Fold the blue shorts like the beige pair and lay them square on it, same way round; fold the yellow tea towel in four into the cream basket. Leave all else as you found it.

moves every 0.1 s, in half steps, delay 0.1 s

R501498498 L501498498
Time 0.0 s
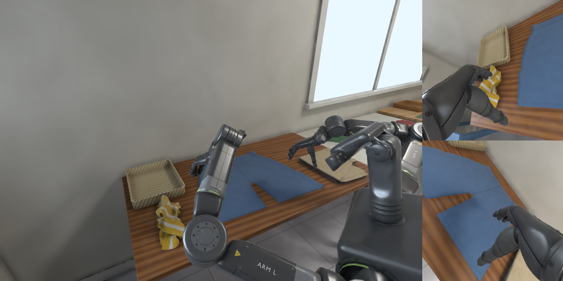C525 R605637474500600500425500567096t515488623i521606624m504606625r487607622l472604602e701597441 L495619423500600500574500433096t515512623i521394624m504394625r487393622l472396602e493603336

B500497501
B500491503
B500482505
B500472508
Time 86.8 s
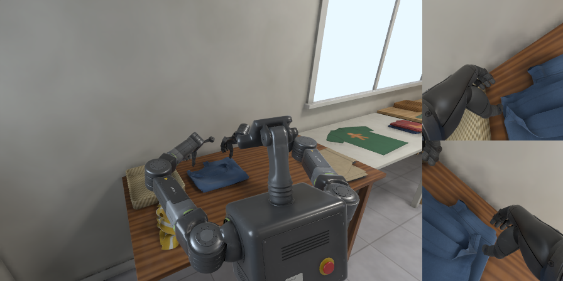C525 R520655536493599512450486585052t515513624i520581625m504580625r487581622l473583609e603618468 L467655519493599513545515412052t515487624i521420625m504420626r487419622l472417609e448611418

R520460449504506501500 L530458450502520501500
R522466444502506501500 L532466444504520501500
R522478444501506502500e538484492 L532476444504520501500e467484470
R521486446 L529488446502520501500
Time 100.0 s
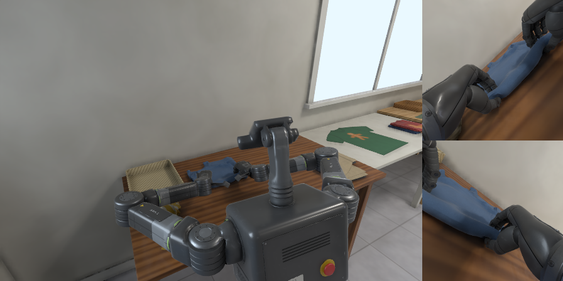C525 R532673502482588545467452581015t515529624i521561625m504559626r487557622l472561610e628630463 L492673485501588548499548412014t516471624i521441626m504443626r487446622l472441609e426630397

R501502502t500505500i500495500m500494500r500494499l500494500 Lt499498501i500506500m500507499r501506500l500506500
Rt500506500i500495500m500494499r500494500l501494500 L500502500t499501500i500507499m500508499l500506500
Rt500501500i500494500m500493499l501494500 Li500508498
Ri499494500m500493499 Lt499496499i500505499m501504498
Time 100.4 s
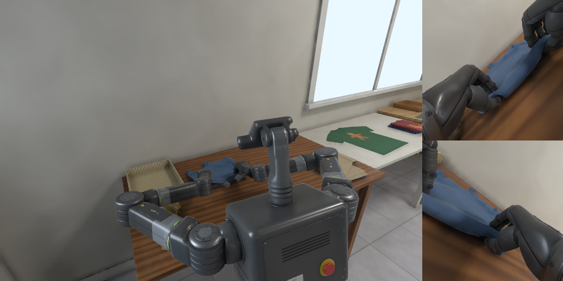C525 R532672503481587545467451581010t516530625i522556626m504554626r487551622l472553610e628630463 L492672486501587548499548413008t516470625i521446626m503448627r488452622l472449610e426630397

Ri499493499m500493499 Lt501479494i499511495m501507495
Rt499506499m500497498r501498499 Lt503464485i498519491m502511493
Rt501523494i499489496m501493496 Lt505455476i498524487m502515491
Rt503538484i498481491m501489493
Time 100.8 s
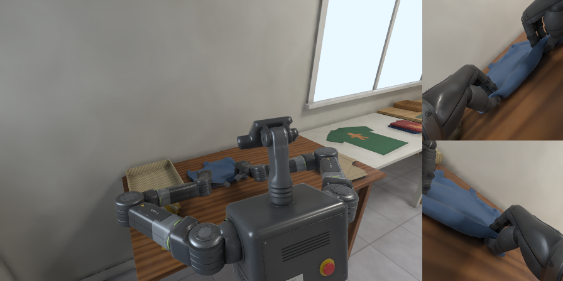C525 R532672503481587546467451581007t516529625i521552626m503551627r487548622l473549610e628630463 L492673486501587549499549413004t517467624i521448626m504449627r488453622l472451610e426631397

Rt505548474i498475486m502485491 Lt504458477
Rt505547474i497474486 Lt504458477i498526487m501517491
Rm504485492 Lt505458477i498527487
Lt505457476i498528486r500501499
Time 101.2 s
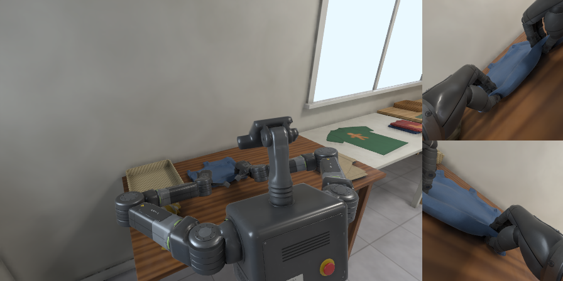C525 R532672503481587545467451581003t516533625i521552626m502551626r487548622l473549610e628630463 L492672486501587549499549413003t517465624i521447626m504449627r488452622l472451610e426631397

Rm503484492 Li497528486
R502500501498500499500 L498502499
R502494501496500499500i497473486e498488501 L498498499496500501500
R501488502494500498500m501483491 L498490501494500500500
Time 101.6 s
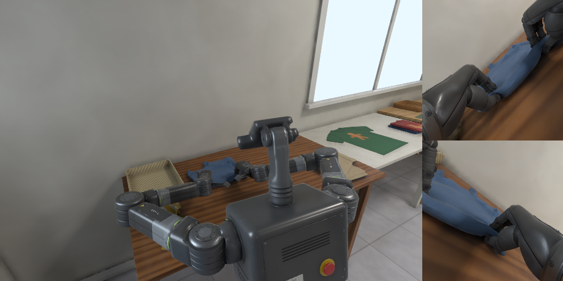C525 R532672503481587545467451581003t517533625i521552626m504551627r487549622l473549610e628630463 L492672486501587549499549413002t517465624i522447626m505448627r487452622l472451610e426631397

R501480502493500496500 L498482501492500500500
R501472502491500495500 L498474501490498499500
R502466501491502495500t505546475 L499466502489498501500e506460508
R502464501490502497500t505546474 L499464504489500501500e508458508
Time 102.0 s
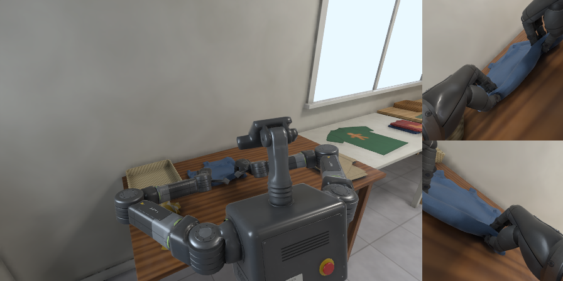C525 R532669503483590541465456583003t517533625i521552626m504550627r487548622l473549610e628626463 L491670487501590544499544410002t517465624i522447626m505449627r487452622l472451610e426627398

R501462502490500497500 L497464503489500501500
R501462504491500495500i497472486 L497466503490500499500
R501462504493500496500 L496462505492500500500
R501462504493500496500t505546474 L496460505492500500500
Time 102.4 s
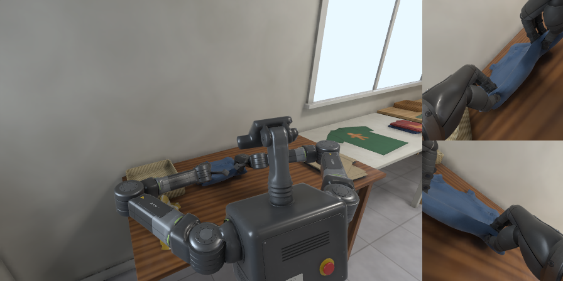C525 R532663504485592535465462586003t517533625i521552626m504550627r487548622l473549610e627621463 L491663487500593538499538407002t517465624i522447626m505449627r487452622l472451610e427620399

R500460506490500497500t505547474 L496460505492500500500
R498458506491500495500e492468500 L496460505491500502500
R498458506491500495500 L496460505489500501500
R498460506493500496500 L496460507491500502500e511466505
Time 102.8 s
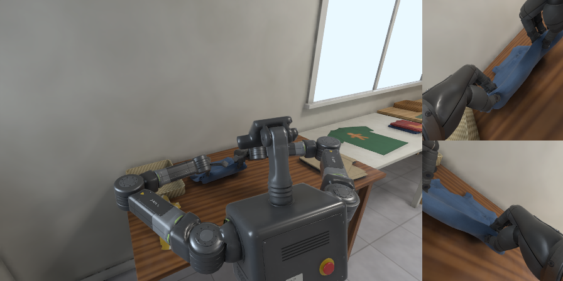C525 R532656505488595530464468588003t517533625i521551626m504550627r487548622l473549610e626616463 L491656489501595533499533405002t517465624i522447626m505449627r487452622l472451610e428614399

R500462508492500498500 L496462507492500500500
R498466506494500498500 L496468505494500500500
R499474504 L497476503i496528486
R499484502498502499500 L498484501498500501500
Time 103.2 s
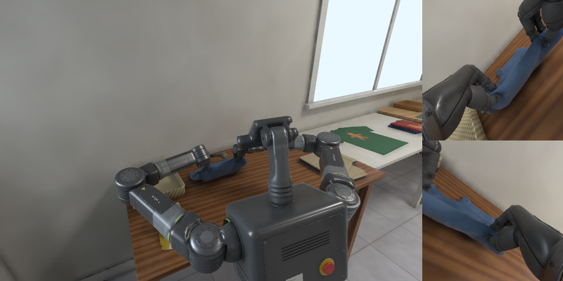C525 R531649506490596525463473589003t517533625i521551626m504550627r487548622l473549610e625611462 L490649490501596527499527404002t517465624i522447626m505449627r487452622l472451610e430608400

R502492501
Lt504456476
hold
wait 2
Li496528485
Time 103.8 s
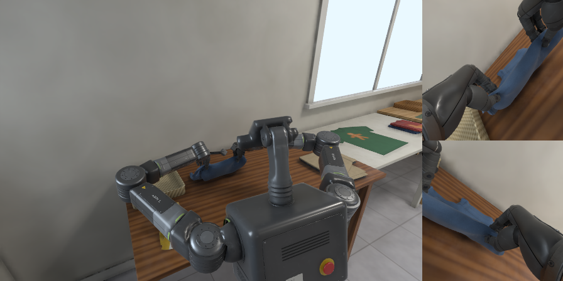C525 R531647506490597524464474589003t517533625i521551626m504550627r487548622l473549610e624611463 L490647491500597526498526403002t517465624i522448626m505449628r487452622l472451610e430607400

R500492500 L499496498
R500488500498500499500 L496490499498500499500
R499482502 L495484503
R499478504497500497500 L495478505496500499500
R498474506497500497500 L496476505
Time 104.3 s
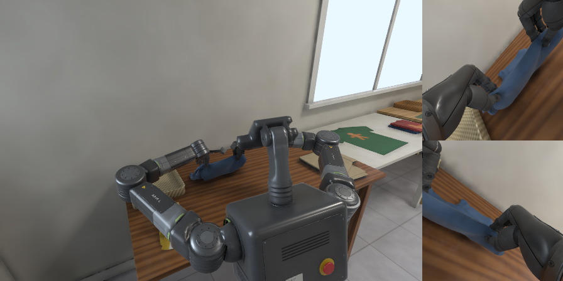C525 R531646507490597523463475590003t517533625i521551626m504550627r487548622l473549610e624610463 L490646491501597525498525403002t517465624i522447626m505449628r487452622l472451610e431607400

R496470505496500499500 L495472505496500499500
R498468506496500499500 L494468507496500499500
R498466508496500499500 L494464507494500498500
R498462508495500496500 L494462507494500498500
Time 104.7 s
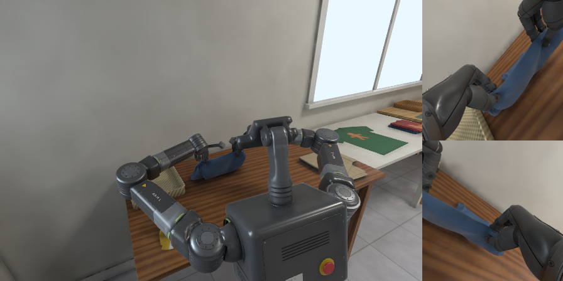C525 R530640508492598520463478590003t517533625i521551626m504550627r487548622l473549610e622608463 L489641493502598522499522402002t517465624i522447626m505449628r487452622l472451610e432605401

R496458507495500496500e482476499 L494460507494500498500e513478506
R495456509495500496500e480474499 L495458509494500498500
R497454510492500498500e480476499 L496456507492500498500
R499452510492500498500 L498452508492500498500
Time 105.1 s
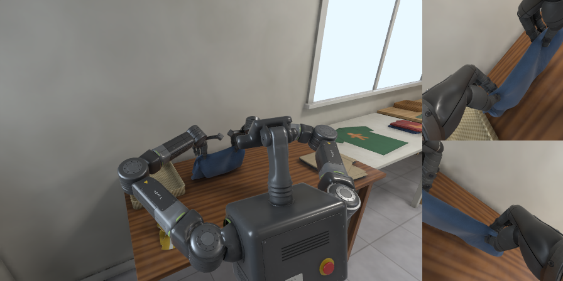C525 R529633510494598517462482591003t517533625i521551626m504550627r487548622l473549610e619603462 L488633494504598518499518402002t517465624i522447626m505449628r487452622l472451610e434601402

R502450509492500498500 L498452508492500498500
R502452507493500496500 L500452506492500500500
R502454507493500496500 L501454504492498500500
R505452505495498496500 L504454501492496498500
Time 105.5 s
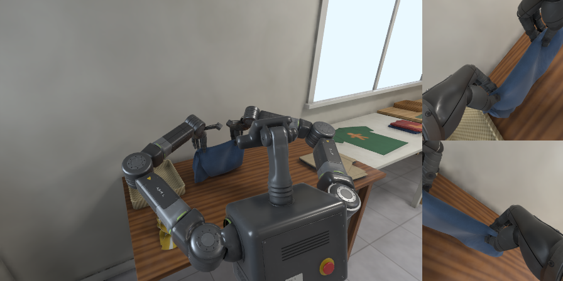C525 R529625512496599511462488592003t517533625i521551626m504550627r487548622l473549610e615599462 L488625496505599512499512401002t517465624i522448626m505449628r487452622l472451610e437597404

R507452506496494499500 L504454499494494498500
R511452507496492499500 L509452498496494501500
R511452507496492499500 L509454496498494501500
R512452508497492497500 L512456495498494501500
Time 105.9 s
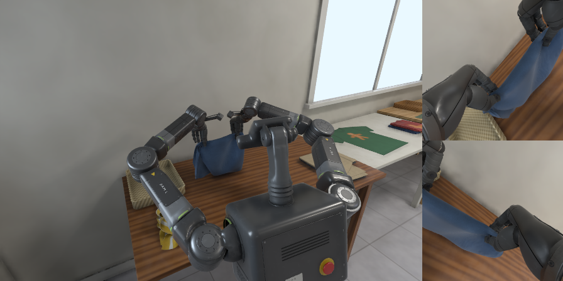C525 R530616513497600508458492590002t517533625i521551626m504550627r487548622l473549610e613596461 L490616496505600508503508400002t517465624i522448626m505449628r487452622l472451610e442593406

R511456505497492497500e489480493 L512458495496494501500e526472503
R511460505496492499500 L514460494496494501500
R513466506498492499500 L513466491496494501500
R513474506496492499500 L515476490496494499500
